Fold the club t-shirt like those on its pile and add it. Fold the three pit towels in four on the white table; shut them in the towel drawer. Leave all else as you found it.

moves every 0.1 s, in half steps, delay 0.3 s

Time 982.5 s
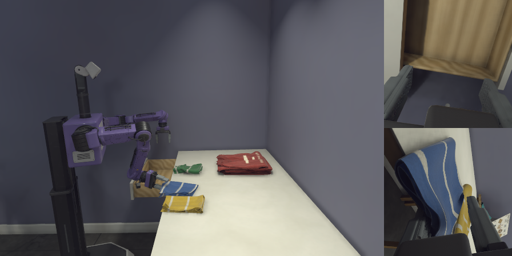C512 R459658593592524470523403493039e432572574 L438633740500600491400500502089e354585742

R496514501500500500490
R496514501
R496514501500500500493
R498512500500500500493e501516496
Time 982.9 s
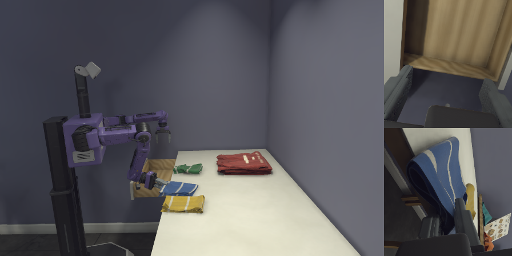C512 R458660593592524470523403493020e432574575 L438633740500600491400500502089e354585742

R498508500500500500494e503510493
R500504500500500500494e501508496
R500502500500500500494
hold
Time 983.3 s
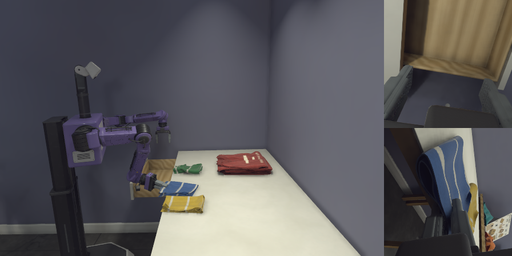C512 R458662594592524470523403493013e432576576 L438633740500600491400500502089e354585742

hold
R500490498502500508500
R503478497506500515500
R509458496508500523500
R517442494509500529500
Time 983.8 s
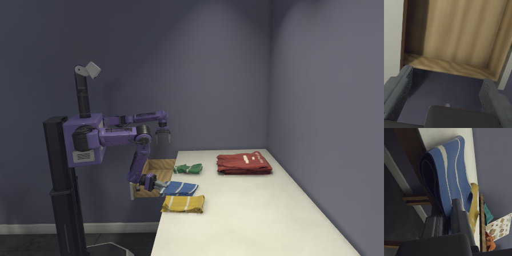C512 R458663594592524470523403493012e432577575 L438633740500600491400500502089e354585742

R521436493510500533500e505416400
R523434492513500536500e496420388
R527436492513500536500e487428386
R531432491513500536500e478434382
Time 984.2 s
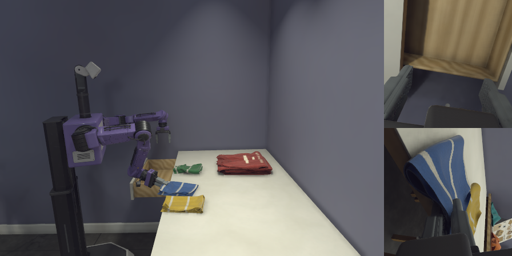C512 R459657593589535471534406489012e433569568 L438634740500600491400500502089e354585742

R533430492513500536500
R535428490513498536500
R533430490512498534500
R533428490510496535500e463474412
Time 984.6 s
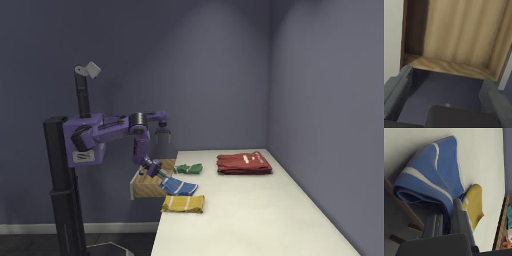C512 R463646592579555474552417483012e432556549 L438634740500600491400500502089e354585742

R533428490510494533500e463484421
R533426490508490533500e464490428
R531426491508488533500e467492440
R529424491508486533500e472494451
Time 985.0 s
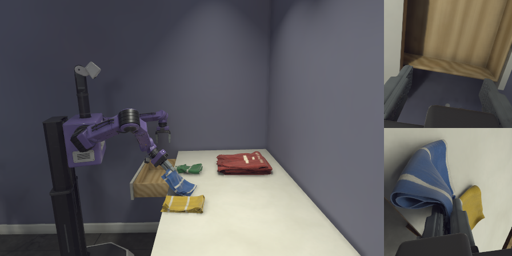C512 R469635590566572478568430478011e426549532 L438633740500600491400500502089e354585742

R529424491508486533500
R529426491509486531500
R523438492506488525500
R517454494505492519500
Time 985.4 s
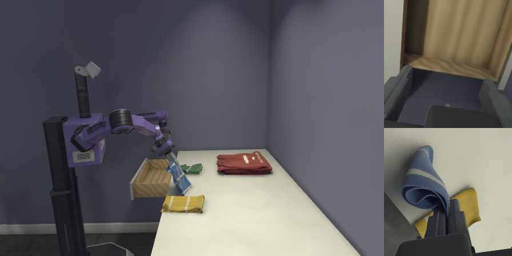C512 R474622588552584486582446479007e421547521 L438633740500600491400500502089e354585742

R509472496
R504488499
hold
hold
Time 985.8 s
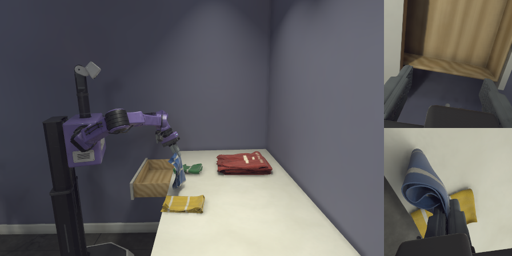C512 R478612587540591492590459483007e418546518 L438633740500600491400500502089e354585742

hold
hold
hold
hold
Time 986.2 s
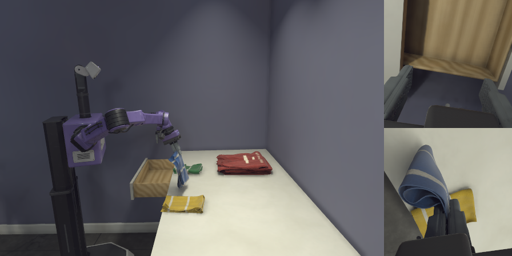C512 R479610587537593493591462484007e418546518 L438633740500600491400500502089e354585742

hold
hold
hold
hold
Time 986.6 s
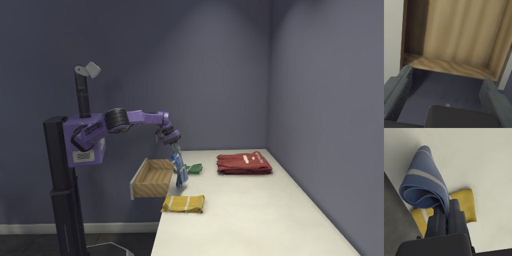C512 R479610587537593493591462484007e418546518 L438633740500600491400500502089e354585742

hold
hold
hold
hold
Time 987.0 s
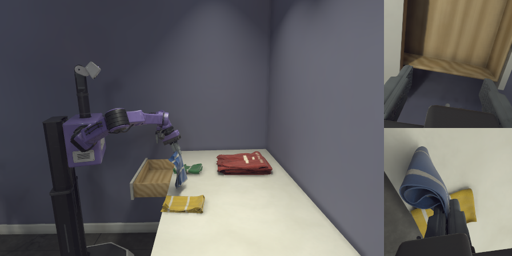C512 R479610587537593493591462484007e418546518 L438633740500600491400500502089e354585742

hold
hold
L503500497 B500500501
R499500504 L505500495500502500500 B500500504
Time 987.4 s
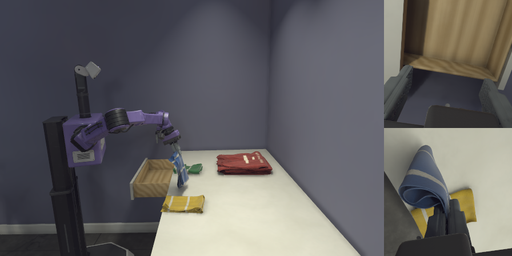C512 R479610587537593493591462484007e418546518 L438633740500600491400500502089e354585742

R500500510500498500500 L508500492 B500500509
R502500518500496500500 L510500491 B500500513
R503498522500494500500 L514500489500504500500 B500500516
R503498522 L521500485 B500500519
